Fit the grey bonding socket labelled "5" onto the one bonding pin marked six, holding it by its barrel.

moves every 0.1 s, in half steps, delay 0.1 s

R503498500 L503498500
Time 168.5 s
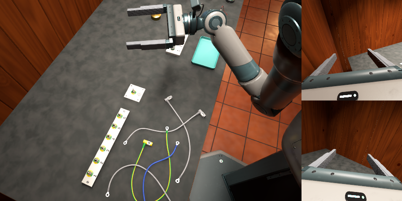C561 R478614381400507498497492600128e602654338 L444603233420514559559502580128e557652178

hold
R501498499
R498498496504498501500
R495496490507496501500
R491496486511494499500
R488496484516492501500e489502512
R485496481518490501500e485502513
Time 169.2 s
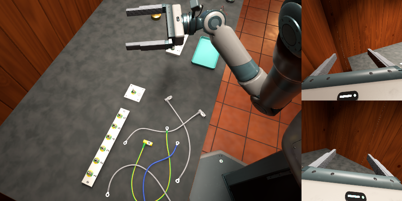C561 R477614380400507497496489599128e601654339 L444603233420514559559502580128e557652178

R482496478523488502500e482502516
R479494473526486502500e481500521
R477494469528484501500e480500525
R474494463533482503500e477500528
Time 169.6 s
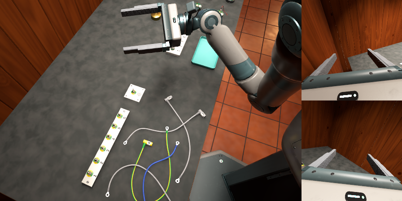C561 R474614377401508491490477597128e599655342 L444603233420514559559502580128e557652178

R471494460536480505500e475500531
R470492456538478505500e473500535
R469494453543476506500e472498537
R471492449547474508500e469496540
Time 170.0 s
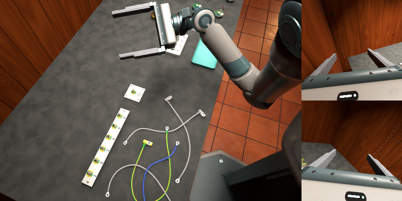C561 R469613371402508483481460589128e595655346 L444603233420514559559502580128e557652178

R470494446549472509500e467496540
R469494442552470512500e464494543
R469496439556468513500e462494544
R471496436559466516500e460492547
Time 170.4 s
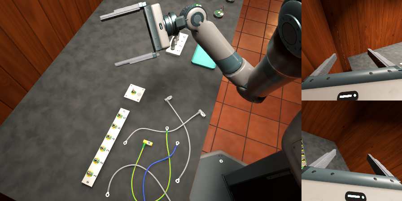C561 R464613363405510471471437572128e591654352 L444603233420514559559502580128e557652178

R474496433560466517500e460490547
R475498432560464520500e458488549
R477498430563462522500e456486552
R481502429566460525500e454484553
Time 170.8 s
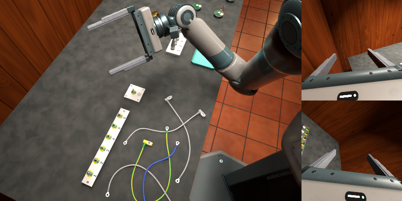C561 R459612353411513457468415542128e584653359 L444603233420514559559502580128e557652178

R485504430566458528500e452482553
R489506428567454531500e452480553
R491508430567452534500e450476555
R495510431568452535500e449474556
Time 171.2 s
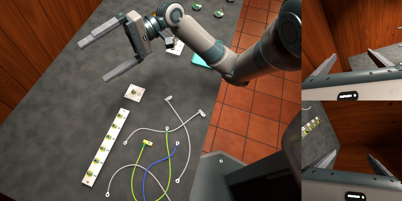C561 R455613342419519444476403502128e577650367 L444603233420514559559502580128e557652178

R500514432568450538500e449470556
R504516433569448541500e447468555
R507518439567446542500e447466555
R510522441566444544500e447464552 L503498497
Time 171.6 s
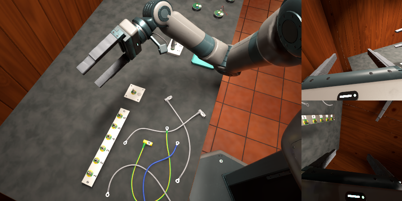C561 R454615331432527432501407462128e570646376 L444603233420514559559502580128e557652178

R516524447563440544500
R517526451562438545500
R522528458560436547500
R525532463557436547500
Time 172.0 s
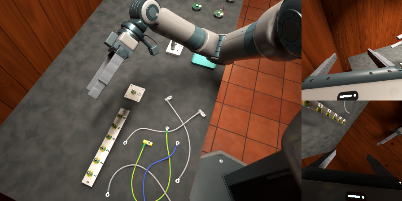C561 R456619322447538424537430439128e562640384 L444603233420514559559502580128e557652178

R528532469555434550500
R530534473552432547500
R532534480549430547500e453448546
R533536487548428546500e454444548
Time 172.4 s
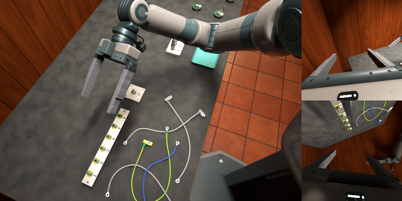C561 R460625317463550422574464443128e555633391 L444603233420514559559502580128e557652177

R535536494543428545500e457442547
R537536501542426543500e458442543
R537534510537426542500e461442540
R538532515534426539500e462442539
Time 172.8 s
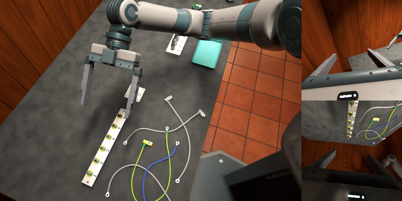C561 R464631315480562424596497472128e548625399 L444603233420514559559502580128e557652177

R539532519532426537500e465442536
R538532524529428534500e466440534
R538528529526428531500e469440531
R537526534523428529500e470440530
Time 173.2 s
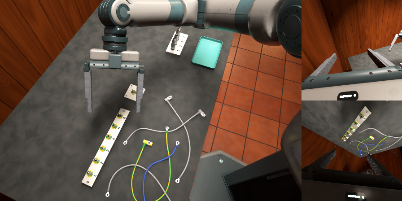C561 R470637318495573432597519513128e543616404 L444603233420514559559502580128e557652177

R537524536520430526500e473442527
R537522539517430523500e474444525
R536520541514432521500e476444524
R535516545514434518500e477444522
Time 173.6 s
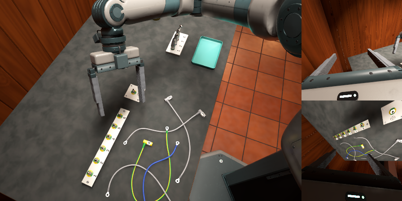C561 R476641324509580441581529551128e539606409 L444603233420514559559502580128e557652177

R535514545512438516500e481446521
R533510547509440514500e483448519
R532508548508444512500e485452516
R531506547506446508500e485452516
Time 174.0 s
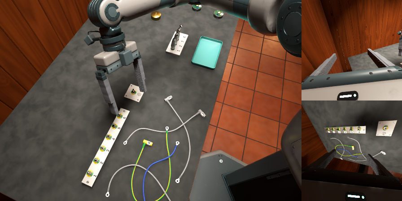C561 R481644331520585452555531578128e536598413 L444603233420514559559502580128e557652177

R531506547505448507500e487452515
R528504544503452506500e485456511
R526500543502456504500e491462510
R525498541502458504500e492466509
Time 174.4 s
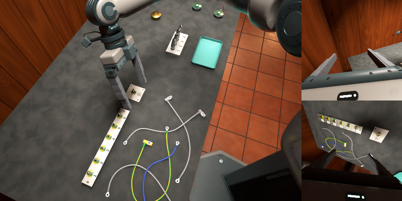C561 R485645338529588461528531591128e534590415 L444603233420514559559502580128e557652177

R525498538500462503500e493468507
R522498536501464501500e492472506
R520496532500468500500e495476506
R518496530500472500500e493476505
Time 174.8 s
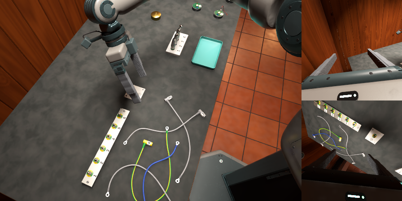C561 R488645345535588468507531595128e533584417 L444603233420514559559502580128e557652177

R517496526500476500500e496480504
R515496522500480500500e494480503
R512496519500482500500
R511496515500486500500
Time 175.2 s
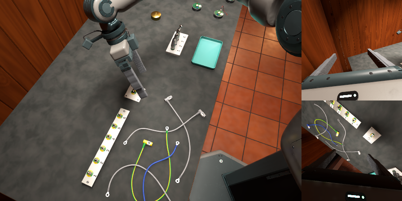C561 R491645349539588473494531595128e532580418 L444603233420514559559502580128e557652177

R509496511500490500500
R507496507500494500500
R506496505500496500500
hold
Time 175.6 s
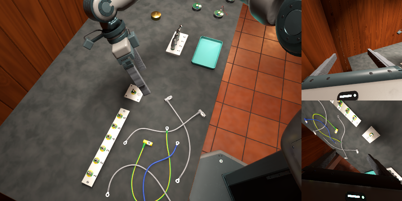C561 R492645351541588476487532594128e532578418 L444603233420514559559502580128e557652177

R503498500
hold
hold
hold
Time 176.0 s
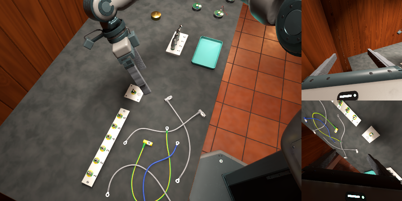C561 R492645352541588476487532594128e532578418 L444603233420514559559502580128e557652177

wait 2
R504496498
R506496497
hold
R504496498
hold
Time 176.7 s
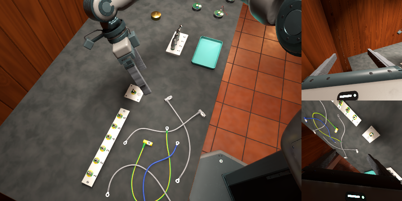C561 R492645351541588476487532594128e532578418 L444603233420514559559502580128e557652177

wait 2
R521506500504494498500
R538516502508488500500
R555526504515482498500
R561534507520476499488
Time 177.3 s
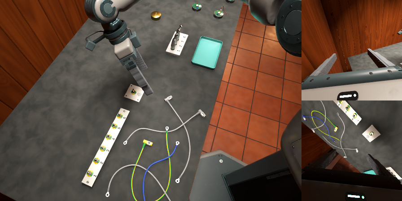C561 R494646352542588479484530594128e532577418 L444603233420514559559502580128e557652177

R566540508524472497500
R566546508527468497480
R564550510527466497500e485556478
R561554510527466497480e478546477
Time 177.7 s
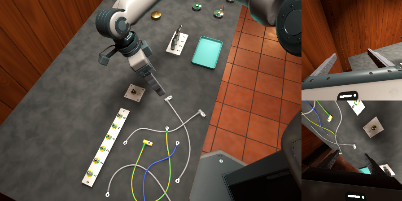C561 R504652353545589495471519594096e532582417 L444603233420514559559502580128e557652177

R556558510527466497500e471538476
R551560509525468499481e469538475
R543560506521474498500e472536474
R533558505517480499484e478534477
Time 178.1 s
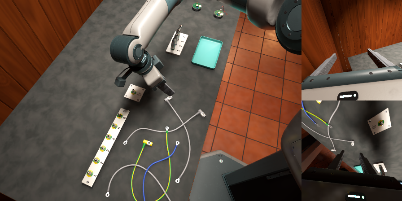C561 R513661355545588517455506589057e528589414 L444603233420514559559502581128e557652177

R523550502e486526482
R514540502506494500500
R508526500
R504516498500498500500
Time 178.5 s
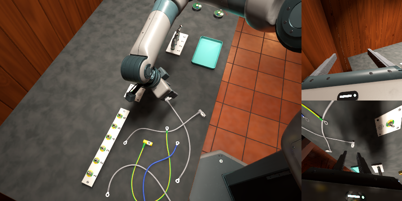C561 R517670356544586527447500585041e526594411 L444603233420514559559502580128e557652177

hold
hold
hold
hold
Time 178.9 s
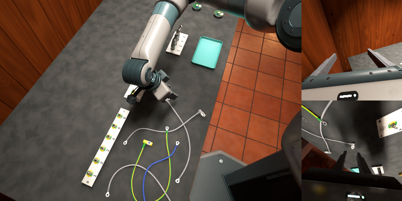C561 R517672356544586528446500584041e526595410 L444603233420514559559502580128e557652177

R501514499
R500528500501500501497
R500542500
R500544500501498501496
R501540499
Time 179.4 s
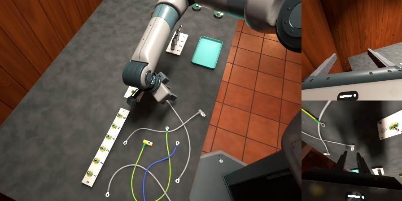C561 R517676356544586528446500584038e526597409 L444603233420514559559502580128e557652177

R503530497499498501495
R501518499
hold
R501504499
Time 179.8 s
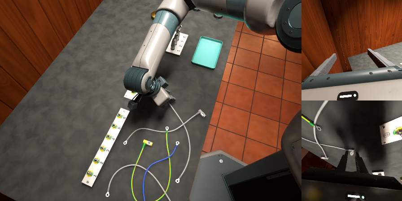C561 R517681356543586528446500584028e527600408 L444603233420514559559502580128e557652177

hold
hold
R501498499500500500472
hold
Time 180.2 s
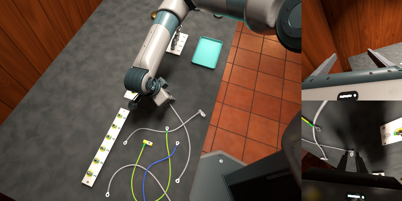C561 R517682356543586528446500584028e527600408 L444603233420514559559502580128e557652177

hold
hold
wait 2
R497488497499500504500
R488480492495500509500
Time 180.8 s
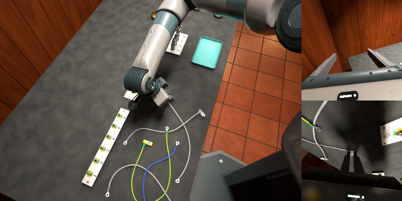C561 R517682356543586528446500584013e527600408 L444603233420514559559502580128e557652177

R471476484488500519500
R451480477483500528500
R429484468476500538500
R410490459471500547500
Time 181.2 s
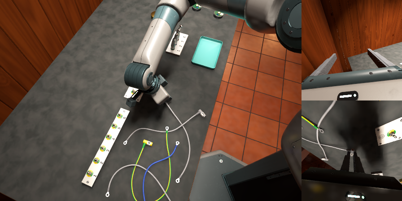C561 R513679354536590524446500584013e527596410 L444603233420514559559502580128e557652177

R399492454466498553500
R397492453464498554500
R400486452463498556500
R403478455463498556500
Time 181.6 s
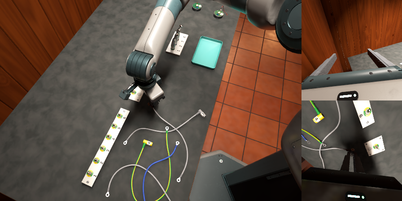C561 R498679347512599508445499584013e529589414 L444603233420514559559502580128e557652177

R409466458463498556500
R415454460463498556500
R420450463463498556500
R429454465463498556500
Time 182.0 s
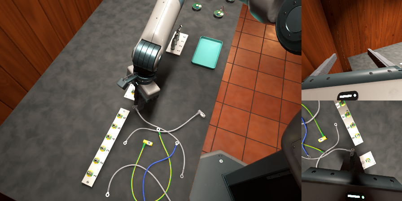C561 R483675341482598489445499584013e532578418 L444603233420514559559502580128e557652177

R440466467464498554500
R452478473464498551500
R464488478467496548500e523494507
R474492481468496544500e530514506
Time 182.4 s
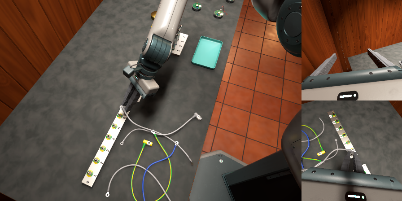C561 R471669336455584471445499584013e535569421 L444603233420514559559502580128e557652177

R482496484471496541500
R488498486472498540500
R494500492475498537500e578572503
R498502496480498531500e588576501
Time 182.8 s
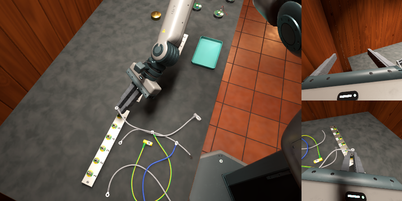C561 R467668334438566458444500583013e540572422 L444603233420514559559502580128e557652177

R503502500487500523500
R503502503
R503504503
hold
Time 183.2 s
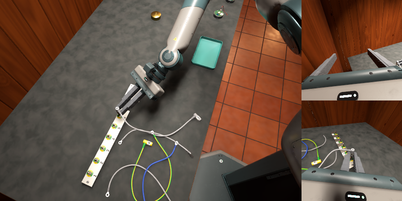C561 R466669333430553452443500583013e552583422 L444602233420514559559502580128e557652177

hold
hold
hold
R501504499
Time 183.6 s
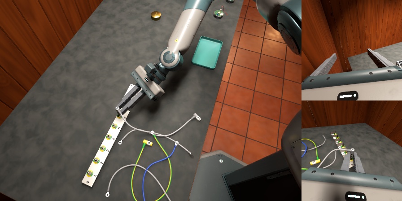C561 R466670334429552452444499583013e554584422 L444603233420514559559502580128e557652177

R499510499
R499514499
R500516500
R501516499
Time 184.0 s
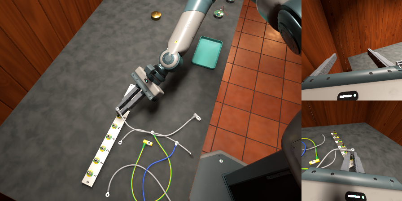C561 R466671334429552452444499583013e554586421 L444603233420514559559502580128e557652177

R501516499
R503518497
R503524500
R503534500
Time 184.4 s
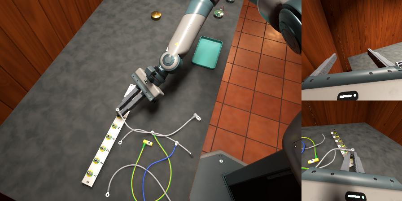C561 R466673334428550452444499583013e556589420 L445602233420514559559502580128e557652177

R501534499 L499500499
R501528499
R503532500
hold
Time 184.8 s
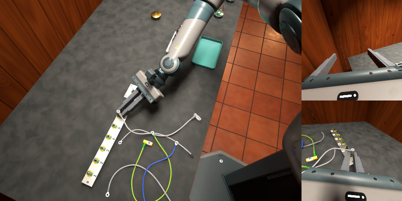C561 R466677334428550452444499583013e558593419 L445602233420514559559502580128e557652177

R503524500
hold
hold
R503516500
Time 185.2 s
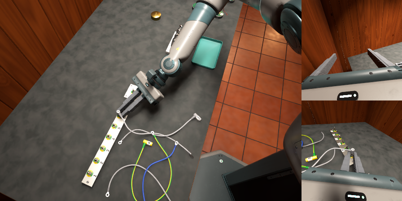C561 R466677334427549452444499583013e561596418 L445602233420514559559502580128e557652178

R503506500
R503500500
R503492500
hold
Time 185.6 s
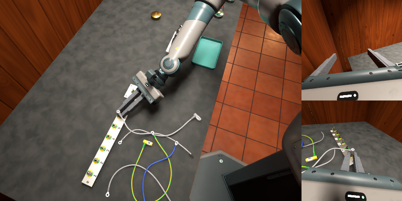C561 R466677334428550452444499583013e560594419 L444603233420514559559502581128e557652178

R501492499
hold
L506498497
hold
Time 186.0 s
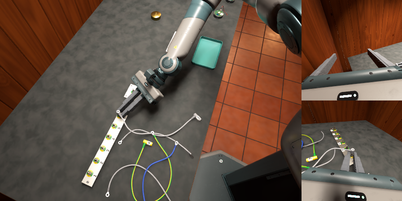C561 R466677334429552452444499583013e557592419 L444603233420514559559502580128e557652178

hold
R501494499
R501496499499500501515
R501498499
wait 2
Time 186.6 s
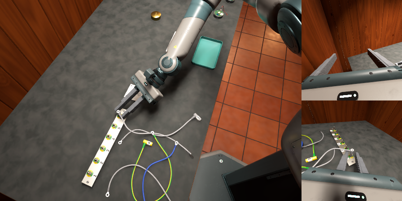C561 R465677334429552452444499583028e557592419 L444602233420514559559502580128e557652177

R507500501
R513492506
R522482512
R534466520
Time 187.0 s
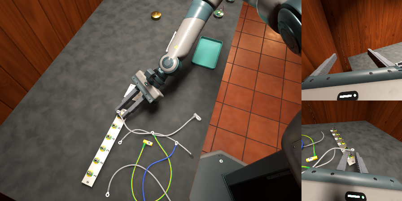C561 R466677334429551452444500583028e558592419 L444603233420514559559502580128e557652177

R544454526500500500514
R547440529e538432521
R545432528e553436519
R541434524501500501514e567450512
